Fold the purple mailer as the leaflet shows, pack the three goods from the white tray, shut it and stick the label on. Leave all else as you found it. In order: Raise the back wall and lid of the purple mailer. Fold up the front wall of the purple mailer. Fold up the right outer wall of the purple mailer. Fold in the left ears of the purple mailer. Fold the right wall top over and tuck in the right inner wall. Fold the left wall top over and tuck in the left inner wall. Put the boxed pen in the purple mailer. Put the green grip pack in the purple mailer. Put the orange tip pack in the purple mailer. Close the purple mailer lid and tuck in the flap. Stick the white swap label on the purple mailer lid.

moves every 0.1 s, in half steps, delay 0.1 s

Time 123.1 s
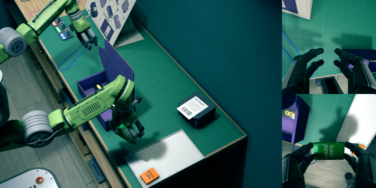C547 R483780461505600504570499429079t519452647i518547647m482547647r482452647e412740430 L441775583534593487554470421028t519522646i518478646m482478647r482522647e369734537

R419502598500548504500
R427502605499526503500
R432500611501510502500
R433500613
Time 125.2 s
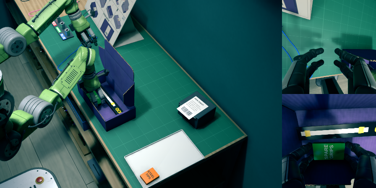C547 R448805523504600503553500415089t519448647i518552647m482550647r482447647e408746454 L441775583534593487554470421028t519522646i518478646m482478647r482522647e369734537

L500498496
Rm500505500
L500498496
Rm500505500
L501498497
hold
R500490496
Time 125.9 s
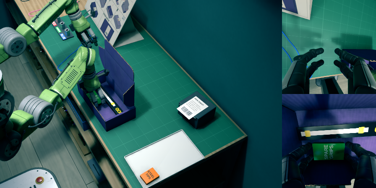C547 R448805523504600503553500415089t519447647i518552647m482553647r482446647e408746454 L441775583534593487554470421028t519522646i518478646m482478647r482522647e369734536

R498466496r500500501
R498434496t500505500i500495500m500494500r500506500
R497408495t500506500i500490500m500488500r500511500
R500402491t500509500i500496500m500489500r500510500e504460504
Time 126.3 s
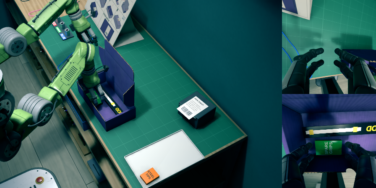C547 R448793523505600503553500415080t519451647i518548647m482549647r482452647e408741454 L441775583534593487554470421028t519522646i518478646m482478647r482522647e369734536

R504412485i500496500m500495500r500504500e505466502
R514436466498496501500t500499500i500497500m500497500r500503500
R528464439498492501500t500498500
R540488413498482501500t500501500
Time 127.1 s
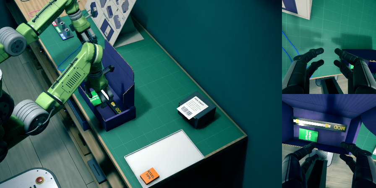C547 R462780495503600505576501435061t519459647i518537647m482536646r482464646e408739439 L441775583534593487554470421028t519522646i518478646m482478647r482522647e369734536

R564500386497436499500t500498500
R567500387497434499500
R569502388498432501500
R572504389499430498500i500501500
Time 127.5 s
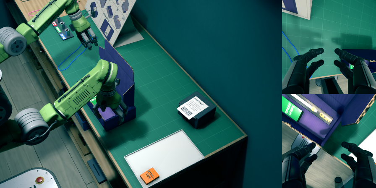C547 R473780475501600505596500470068t519458647i518541647m482541646r482458647e409741433 L441775583534593487554470421028t519522646i518478646m482478647r482522647e369734536

R573506390499430498500
R573508390499434498500
R573510390497438499500
R573510390497440499500e557496476
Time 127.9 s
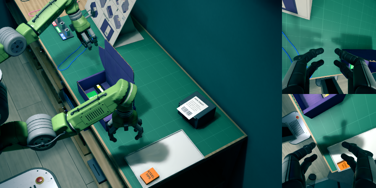C547 R490782450498600506597501523068t519458647i518542647m482542646r482458647e420744428 L441775583534593487554470421028t519522646i518478646m482478647r482522647e369734536

R572512393499446498500e556482473 Le501500502
R569518399499454498500e554486473
R561530412498464496500
R550540435498478496500
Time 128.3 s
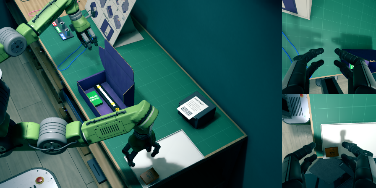C547 R504786429496600505584501554068t519458647i518542647m482542646r482458647e432742422 L441775583534593487554470421028t519522646i518478646m482478647r482522647e369734536

R535548463498490496500
R519540484
R506522495
hold
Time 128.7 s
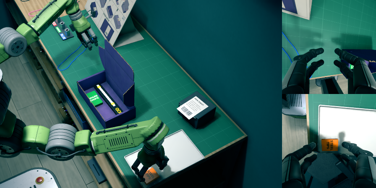C547 R510794424496600505581501558068t519458647i518542647m482542646r482458647e436745421 L442775583534593487554470421028t519522646i518478646m482478647r482522647e369734536

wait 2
R498498501
hold
L496498502
hold
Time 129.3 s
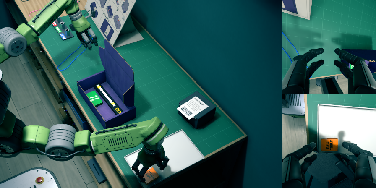C547 R510794424497600504582500558068t519458647i518542647m482542646r482458647e435746421 L442775583534593487554470421028t519522646i518478646m482478647r482522647e369734536

hold
hold
R502518504
R505538506
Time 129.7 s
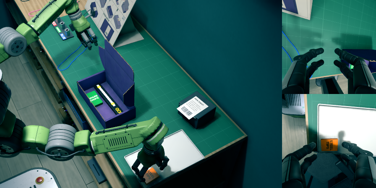C547 R510794424497600504582500558068t519458647i518542647m482542646r482458647e436746421 L441775583534593487554470421028t519522646i518478646m482478647r482522647e369734536

R505544506500498500500
R501538502
R498526501
R497516499t500503500i500497500m500497500r500503500
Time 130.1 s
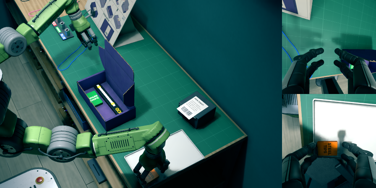C547 R511803425496600504581500558068t519458647i518542647m482542646r482458647e436750421 L441775583534593487554470421028t519522646i518478646m482478647r482522647e369734536

R497506499t500508500i500492500m500492500r500508500
R497506499t500501500i500498500m500498500r500502500 L497500499
Rt500506499i500494499m500493499r500507499
Rt500511499i500488498m500488498r500512498
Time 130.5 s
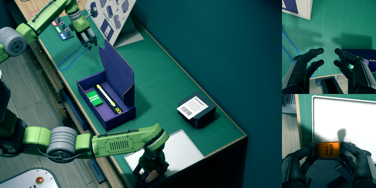C547 R510804425497600504581500558062t519460647i518537647m482537646r482462647e436750421 L441775583534593487554470421028t519522646i518478646m482478647r482522647e369734536

Rt500515498i500483497m500483497r500517497
Rm500484497r500517497
hold
hold
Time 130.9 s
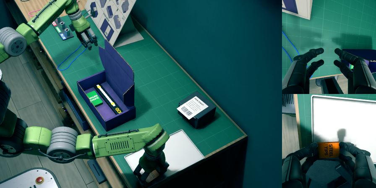C547 R511804425497600504581500558055t519463646i518534646m482535646r482464646e436750421 L441775583534593487554470421028t519522646i518478646m482478647r482522647e369734536

R498494501
R498482501
R497464499
R497452499
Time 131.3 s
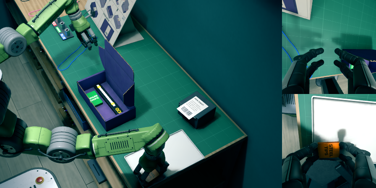C547 R511803425497600504581500559055t519463646i518534646m482535646r482464646e436749421 L441775583534593487554470421028t519522646i518478646m482478647r482522647e369734536

R497462499
L497498499
hold
hold
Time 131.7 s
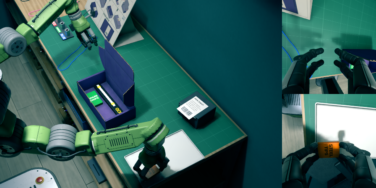C547 R510796425497600504581500558055t519463646i518534646m482535646r482464646e436746421 L441775583534593487554470421028t519522646i518478646m482478647r482522647e369734536

R498474501500506500500
R494448505500514500500
R482430518500532500500
R467434532501552502500
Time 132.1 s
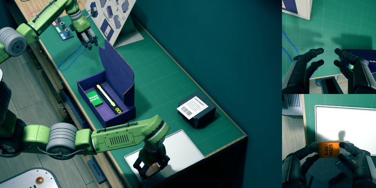C547 R511792426497600504584500555055t519463646i518534646m482535646r482464646e436744421 L442775583534593487554470421028t519522646i518478646m482478647r482522647e369734536

R454448547501566502500
R447470555501574502500e454486516
R444486559501576502500e453502517
R446494558500576500500e454510516
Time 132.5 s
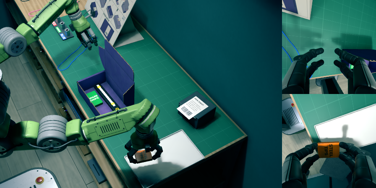C547 R501781436500600505600500509055t519463646i518534646m482535646r482464646e426738425 L441775583534593487554470421028t519522646i518478646m482478647r482522647e369734536

R448498557501576502500e456512515
R449500559501578502500e462518514
R450498562501578502500t500505499
R448498566501576502500
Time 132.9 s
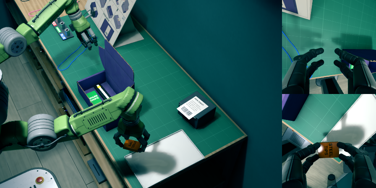C547 R491781448503600504590499456042t519471645i518529645m482534646r482464646e417741428 L441775583534593487554470421028t519522646i518478646m482478647r482522647e369735537

R443498575503576501500
R438498586502570499500
R435498599501548502500
R437500607501522502500
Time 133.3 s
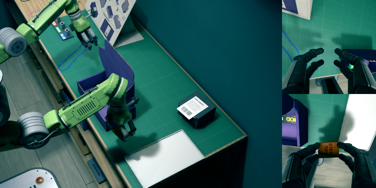C547 R481780462505600503561499421042t519470645i518529645m482534646r482464646e411741430 L441775583534593487554470421028t519522646i518478646m482478647r482522647e369735537

R439500611
R439500611
R442504604
R448514593
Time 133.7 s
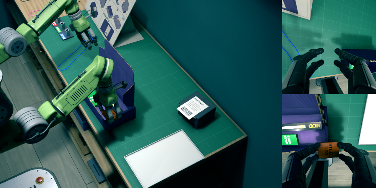C547 R467781487505600502553499415042t519470645i518529645m482534646r482464646e408740438 L441775583534593487554470421028t519522646i518478646m482478647r482522647e369735537

R464536571
R478560551
R495582527
R504592512t500502499i500493498m500489498r500512498
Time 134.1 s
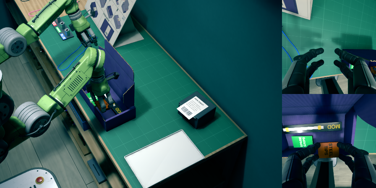C547 R460789501504600502553499415042t519470645i518529645m482534646r482464646e408744442 L441775583534593487554470421028t519522646i518478646m482478647r482522647e369735537

R507580501t500501500i500498500m500496500r500504500
R506558499t500499500i500501500m500501500r500499500
R504530498t500499500i500502500m500501500r500499500
Rt500498500i500503501m500502500r500499500
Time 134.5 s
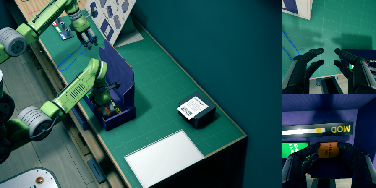C547 R462803502505600503553500415043t519470645i518529645m482535646r482461646e408749442 L441775583534593487554470421028t519522646i518478646m482478647r482522647e369735537

R500514496t500496500i500503501m500502500r500498500
Rt500491501i500509502m500505500r500495500
Rt500488502i500513502
Rt500487502i500514502m500502500r500498500
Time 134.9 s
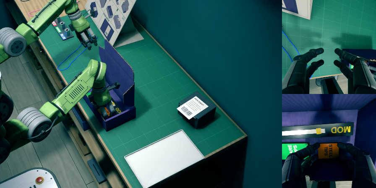C547 R462803502506600503553500415050t519468644i518534645m482539646r482458646e408749442 L441775583534593487554470421028t519522646i518478646m482478647r482522647e369735537

Rt500488502i500505500r500502500
Ri500500501
Rt500502500i500498500
Rt500505500m500500501r500503500 L500498496
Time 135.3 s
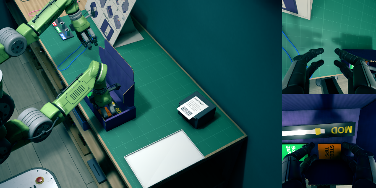C547 R462805502505600503553500415071t519455647i518542646m482540646r482458646e408750442 L441775583534593487554470421028t519522646i518478646m482478647r482522647e369735537

Ri500499500
hold
R499488498 L499498498
R499466498m500501500r500499500
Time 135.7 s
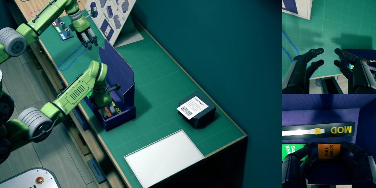C547 R462805502505600503553500415065t519459647i518540647m482539647r482460646e408750442 L441775583534593487554470421028t519522646i518478646m482478647r482522647e369735536

R499438498t500505500i500494500m500494500r500505500
R496416497t500511500i500489500m500488500r500511500
R499408494t500512500i500488500m500488500r500512500
R503414487t500512500i500488500m500488500r500512500
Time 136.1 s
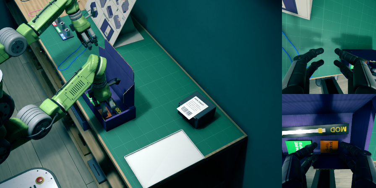C547 R461794502505600503553500415055t519465647i518535647m482535647r482465646e409745442 L442775583534593487554470421028t519522646i518478646m482478647r482522647e369735537

R512436474501500502500t500502500i500498500m500498500r500502500
R524462455504500504500t500505499i500493498m500492498r500507499
R537482430511500508500t500503500i500497500m500497500r500502500 L499498498
R549488409517500512500t500505500i500496500m500496500r500504500
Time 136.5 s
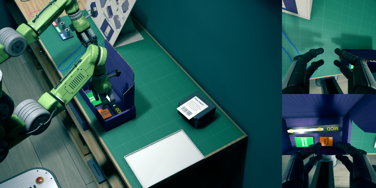C547 R465780495503600506553503415033t519475646i518525646m482523646r482475646e410739439 L441775583534593487554470421028t519522646i518478646m482478647r482522647e369735537

R552490398520500513500t500501500i500499500m500499500
R552486398520500513500t500506499i500492498m500491498r500509498
R546486413517500512500t500501500i500499500m500499500r500501500
R537488430511500508500t500505499i500494499m500494499r500506499
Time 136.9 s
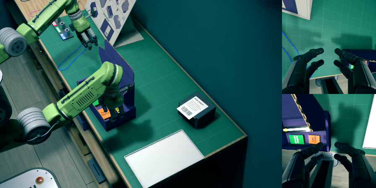C547 R475778476494598520552520417023t519480646i518519645m482518646r482481645e413739431 L441775583534593487554470421028t519522646i518478646m482478647r482522647e369735537

R523492455504500504500t500498500i500502501m500503501r500498501
R509496478t500498501m500503501
hold
R497498499
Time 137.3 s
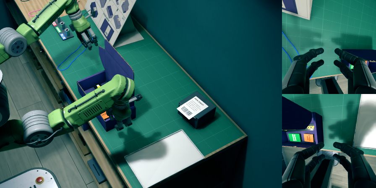C547 R480776469491597524551525418024t519480646i518520646m482519646r482481646e415739429 L442775583534593487554470421028t519522646i518478646m482478647r482522647e369735537

hold
hold
L499498498e500492500
R499488498 L499488498e500482500
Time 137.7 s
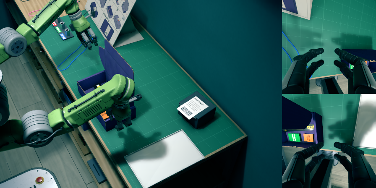C547 R479776469491597523551524418026t519479647i518521646m482521647r482480646e415738429 L441775583534593487554470421028t519522646i518478646m482478647r482522647e369734537

R497472499e505490502 L499472498e500470500
R497462499e505482502 L497462499e501468502
R497464499e505476502 L497462499e501468502
R499474498e502474499 L499472498e501472502
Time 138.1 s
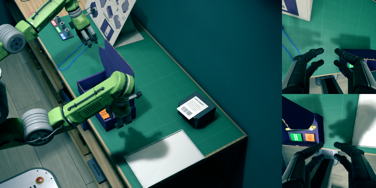C547 R479771469492597523551524418026t519479647i518521646m482521647r482480646e416734430 L441770583534593487554470421028t519522646i518478646m482478647r482522647e369728536

R499490498e500488500 L499490498e500484500
Le501498502
Re500500500 Le501500502
hold
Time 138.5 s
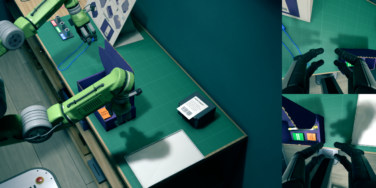C547 R479769468491597523551524418026t519479647i518521646m482521647r482480646e416733430 L442768583534593487554470421028t519522646i518478646m482478647r482522647e369726536

hold
B496499500
B484497500
B468493500
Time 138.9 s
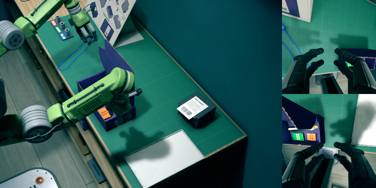C547 R479769468491597523551524418026t519479647i518521646m482521647r482480646e414733428 L441768583533593487554470421028t519522646i518478646m482478647r482522647e367726535

B455490500
B448488500
B448489500
B456490500
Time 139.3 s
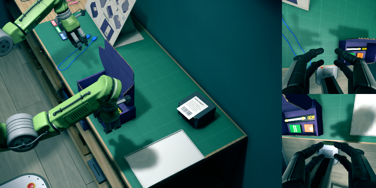C547 R464768455492597523551524418026t519479647i518521646m482521647r482480646e399733414 L426767570534593487553470421028t519522646i518478646m482478647r482522647e352726521

B472494500
hold
hold
hold
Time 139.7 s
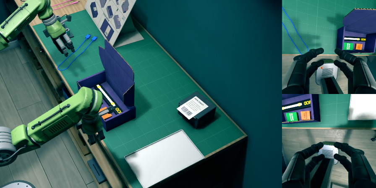C547 R456768447492597524551524418026t519479647i518521646m482521647r482480646e394733409 L418766561534593488553470421028t519522646i518478646m482478647r482522647e347726516

R499500503500500500500
hold
hold
hold
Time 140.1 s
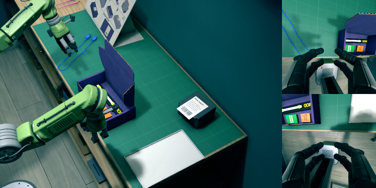C547 R458769449491597523551524418026t519479647i518521646m482521647r482480646e394733410 L421768564533593487554470421028t519522646i518478646m482478647r482522647e347726516

hold
L504502503
hold
Rt500499500i500501500m500501500r500499500 L499498498
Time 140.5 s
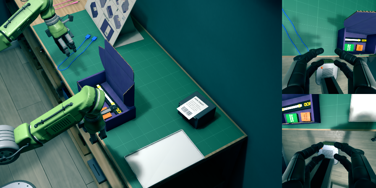C547 R458769449491597523551524418026t519479647i518521646m482521647r482480646e394733410 L420768563534593487554470421028t519522646i518478646m482478647r482522647e347726516

R503504514502500490500 L514490497506522495500
R511516541503502479500m500501500r500499500 L538480497514554488500
R520526564504504471500 L560474499519574484500
R525530573504504467500 L568472502520582481500
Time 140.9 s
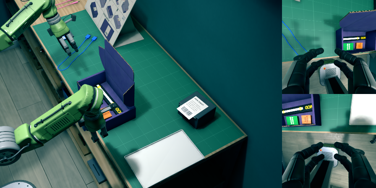C547 R460771454500597524553520417028t519478647i518522646m482521647r482479646e393740412 L425765563535593485532473409028t519522646i518478646m482478647r482522647e352724520

R526530572506504466500 L568472502522582480500
R524528571506504466500 L564472499522582480500
R521526565506504466500 L561472497522580480500
R519524562506502468500 L558470496520576481500
